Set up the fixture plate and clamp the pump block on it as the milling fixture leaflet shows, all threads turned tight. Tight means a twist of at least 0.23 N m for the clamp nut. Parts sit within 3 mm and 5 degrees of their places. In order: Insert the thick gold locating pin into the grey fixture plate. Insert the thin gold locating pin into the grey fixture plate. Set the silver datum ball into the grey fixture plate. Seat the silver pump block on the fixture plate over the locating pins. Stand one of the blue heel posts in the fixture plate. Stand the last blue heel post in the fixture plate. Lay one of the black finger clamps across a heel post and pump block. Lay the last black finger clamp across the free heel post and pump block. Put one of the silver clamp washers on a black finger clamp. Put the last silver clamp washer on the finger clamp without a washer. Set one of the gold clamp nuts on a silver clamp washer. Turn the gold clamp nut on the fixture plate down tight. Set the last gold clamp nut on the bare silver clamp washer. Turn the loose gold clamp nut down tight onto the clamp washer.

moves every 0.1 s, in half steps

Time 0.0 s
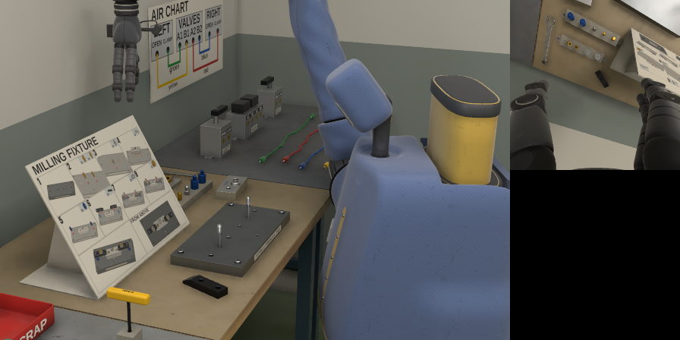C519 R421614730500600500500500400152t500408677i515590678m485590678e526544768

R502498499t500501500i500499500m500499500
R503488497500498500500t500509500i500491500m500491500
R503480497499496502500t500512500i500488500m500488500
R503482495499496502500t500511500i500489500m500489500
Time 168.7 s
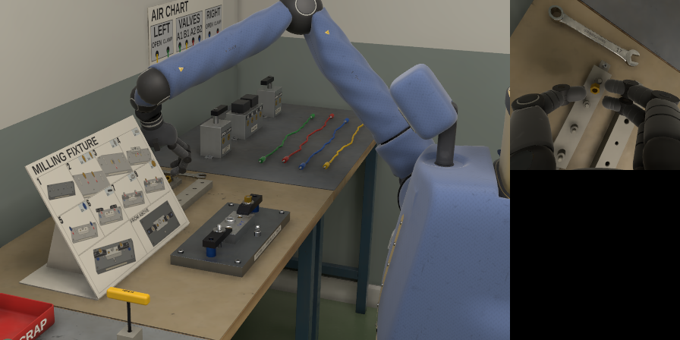C519 R439682759514591540598482507026t500475659i515524660m485523660e530568754

R502498499500500500500
hold
hold
hold
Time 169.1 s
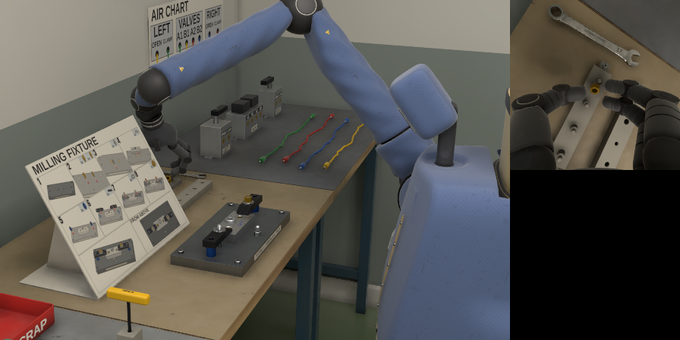C519 R440682759514591540598482507026t500475659i515524660m485523660e530568754

R503508503
R504520507502502501500
R506526510
R504522507
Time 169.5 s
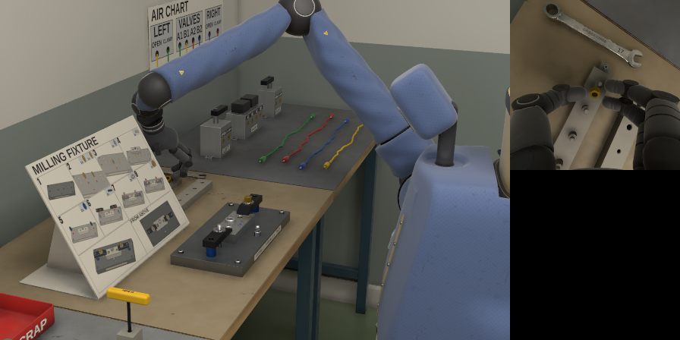C519 R440686761514590541598482506026t500475659i515524660m485523660e529570756

R503512503
hold
R502496499
hold
hold
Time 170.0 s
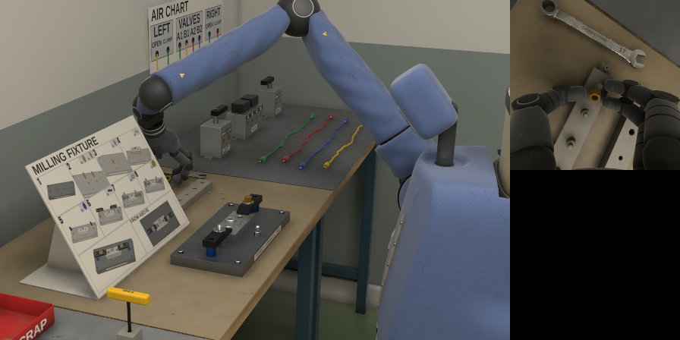C519 R440688762514590541598482506026t500475658i515524660m485523660e528570758

hold
Rt500505500i500495500m500495500
hold
Ri500494500m500495500
Rt500503500i500494499m500495500
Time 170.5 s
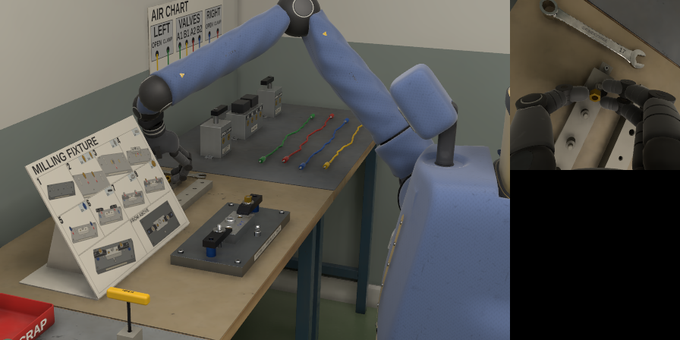C519 R440688762514590541598482506017t500479658i515519660m485519660e528570758

Rt500503500i500495500m500495500
Ri500499499m500495500
R501498498t500499499i500498498m500500499
Rt500501498i500497497m500499498
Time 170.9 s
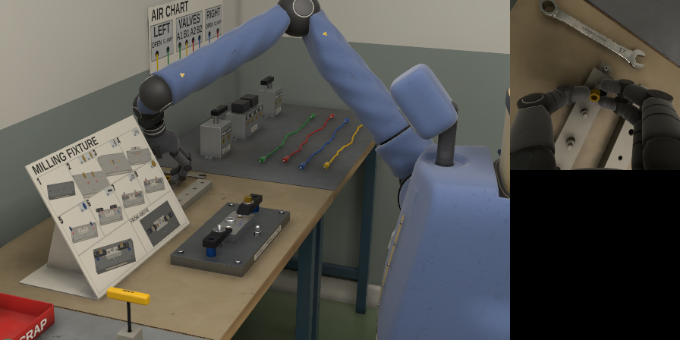C519 R440688762514590541598482506014t500481659i515518661m485516661e528570758

Ri500496498
Rt500503499i500495499m500497499
hold
Ri500495498
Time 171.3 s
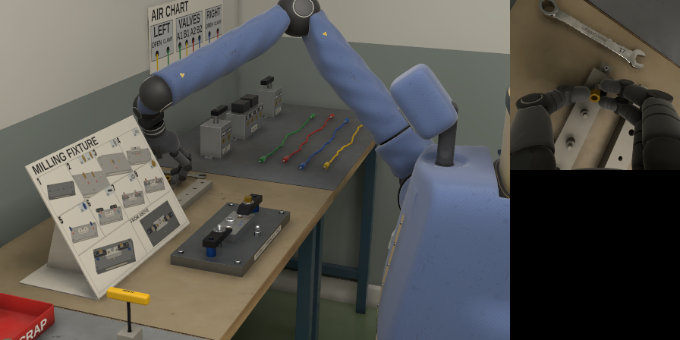C519 R441688762514590541598482506013t500481658i515517661m485517660e528570758

hold
R501490498
R501476498
R505456491500496500500
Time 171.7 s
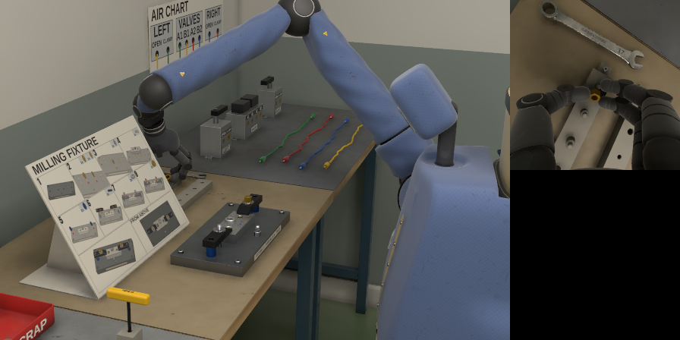C519 R440686762514590541598482506012t500481658i515515660m485517660e529570757

R512438478498486501500i500497499m500496498
R529430456493470502500t500502499
R546428430487448503500e591446523
R558436410483432502500t500503499e604446536
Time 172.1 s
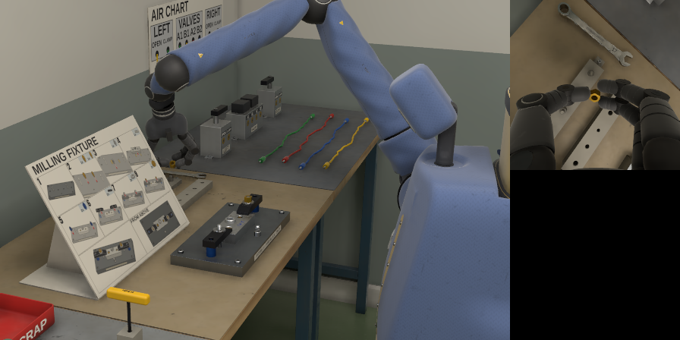C519 R446673754504592538594484529010t500481658i515512658m485516660e543560759

R561448398482424499500e599460548
R558462392478422496500m500495498e571488573
R555472389479420492500e538518595
R551478389480418490500e515530589
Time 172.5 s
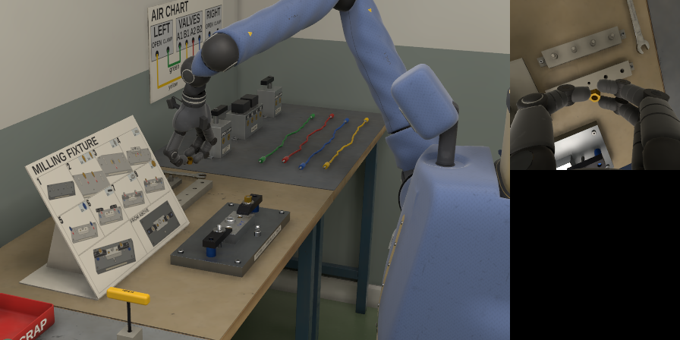C519 R458664731488597523562489578010t500482658i515512658m485516660e559556772

R547482386481416487500
R545484382482416483500e486522536
R544488377484416481500e466524520
R537494379487416480500
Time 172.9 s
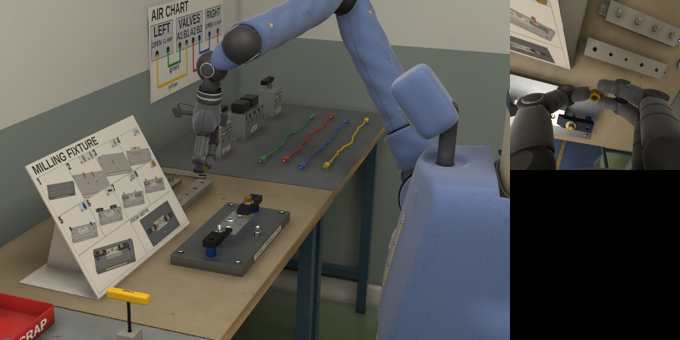C519 R469661706491599505504495600010t500482658i515512658m485516660e558559779

R533496378491416479500
R529498377496418478500
R526502383498424479500
R523506386499426479500e477476380
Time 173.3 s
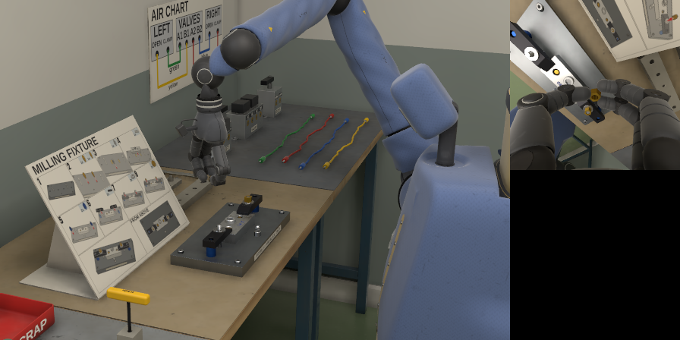C519 R476661681505600501446502584009t500482658i515512658m485515660e551556763

R518510389503428480500e487472358
R518512387505428483500e487480347
R513520392506432485500
R512528402508440488500
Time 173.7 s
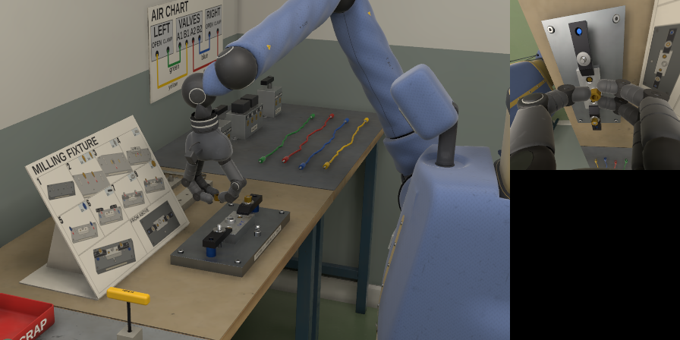C519 R480664658515598511411509546009t500482658i515512658m485515660e550551730

R509530428506456491500
R505526458503474495500
R502518484501490498500
R502512494
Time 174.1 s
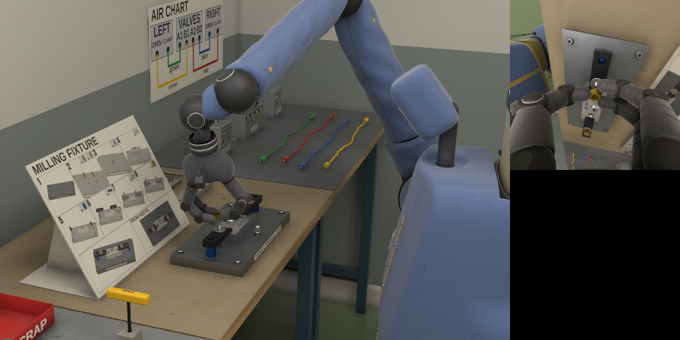C519 R481670648517597519404512525009t500482658i515512658m485515660e550552713

R502506499
hold
hold
R501498498
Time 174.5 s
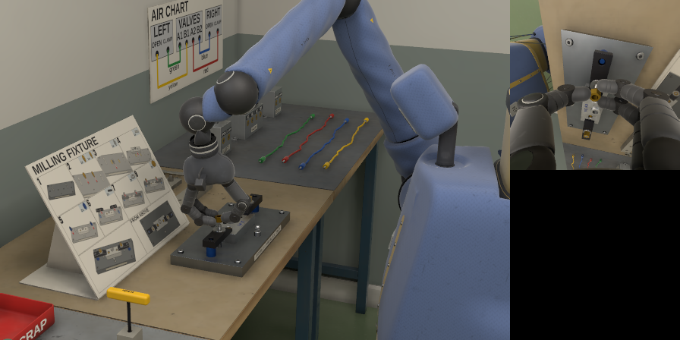C519 R481671648517597518404512525009t500482658i515512658m485515660e549552714

R501500498500498500500
hold
hold
hold
R504506501500502506500
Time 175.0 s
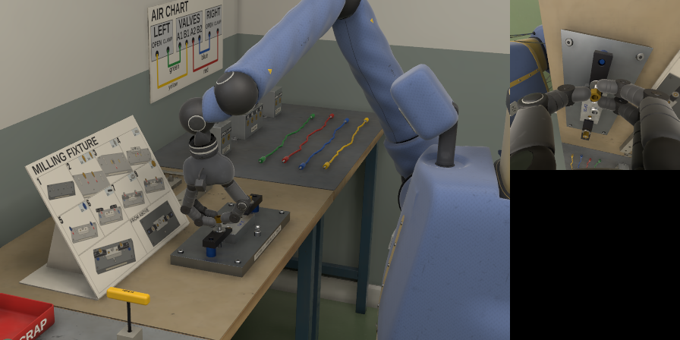C519 R481671648517597518404512524009t500482658i515512658m485515660e549552714

R503514503501504513500
R503514503499504510500
R502510501499504504500
R501506498499512502500
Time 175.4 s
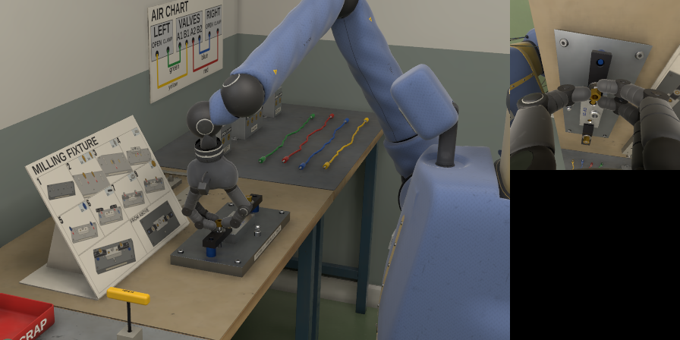C519 R482674649511598518404506527009t500482658i515512658m485515660e548552717

R501502498500524500500
R500500500500542500500
R500500500500556500500
R498500499500562500500
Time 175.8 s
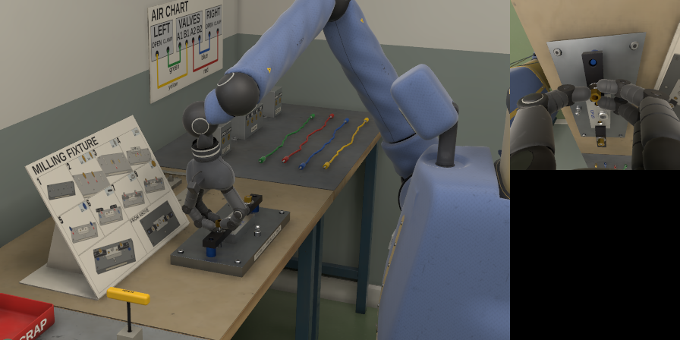C519 R481675649515598514415506553009t500482658i515512658m485515659e542556723

R498500501500564500500
R499500502500564500500
R499500502500564500500
R499500502500564500500
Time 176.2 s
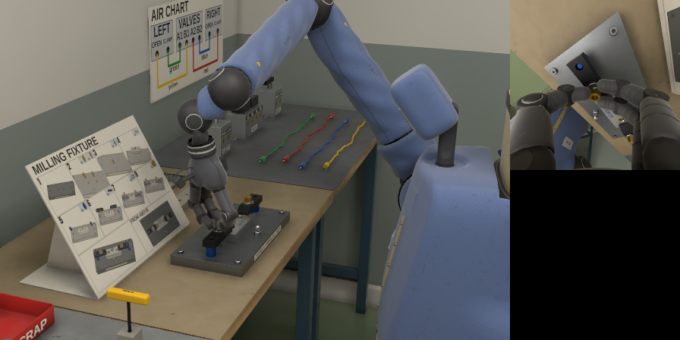C519 R481675649519598505449505586009t500482658i515512658m485515659e532563736

R499500502500564500500
R502500501501564498500
R499500502500564500500
R501500502500564500500
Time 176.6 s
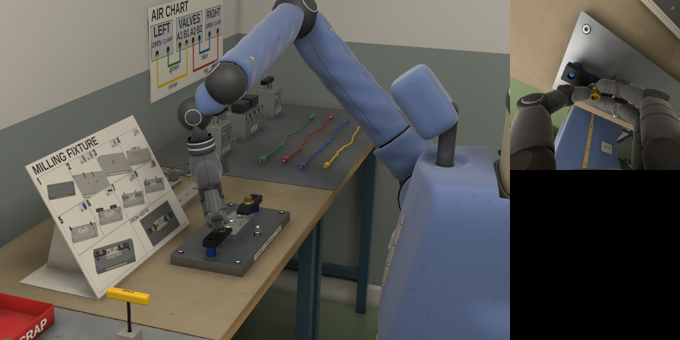C519 R481675649519598496493505600009t500482658i515512658m485515659e525571749

R502500501498564499500
R502500501498564499500
R502500501500562500500t500502500i500499500m500496499
R502502501500562500500
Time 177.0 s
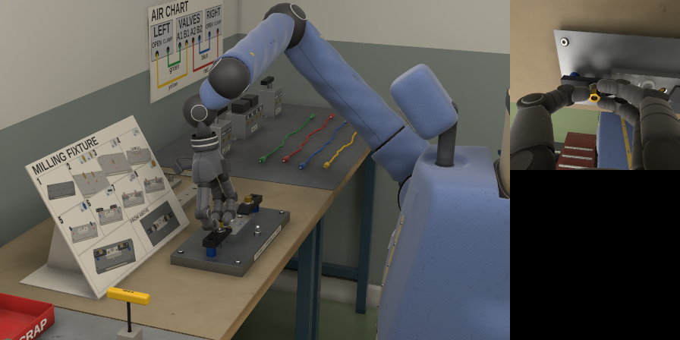C519 R481675650515598488539505592009t500482658i515512658m485514659e520579761

R502500501500560500500
R502500501500550500500
R502500499500534500500e495514519
R502500499500518500500
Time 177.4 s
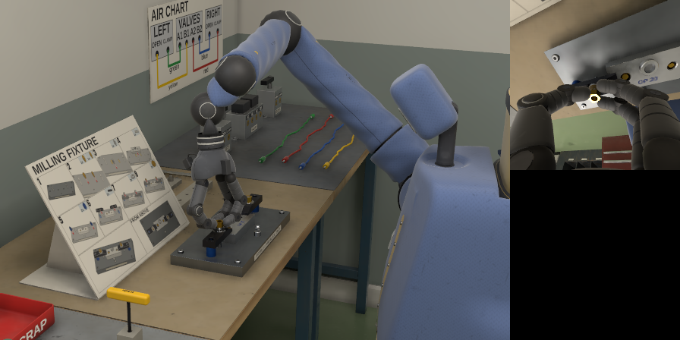C519 R481675650510598483569506572009t500482658i515511658m485515659e518584768

hold
hold
Rm500497499
Rt500501500m500499500
Rt500499500i500501500m500501500
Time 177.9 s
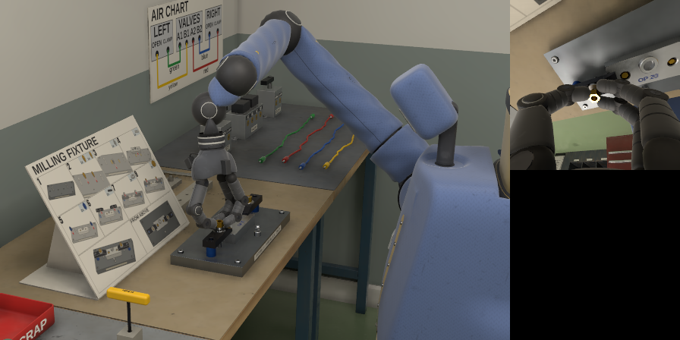C519 R481675650509598483571506570009t500482659i515511658m485515660e518585768

R501500496502494501500t500498500i500503500m500502500
R502498494507464504500t500496500i500504500m500503500
R504496493512432509500t500495500i500505500m500504500
R505494491513414512500t500495500i500508501m500506500e537436425
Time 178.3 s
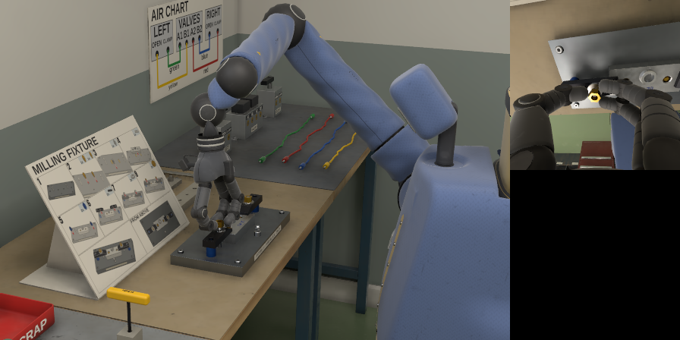C519 R481675649509599491543504590017t500477659i515516658m485518660e520579761

R506494493509406511500t500498500i500507501e542436430
R505494497508402510500e542446443
R502494499503400511500i500503501
R503496497501400513500
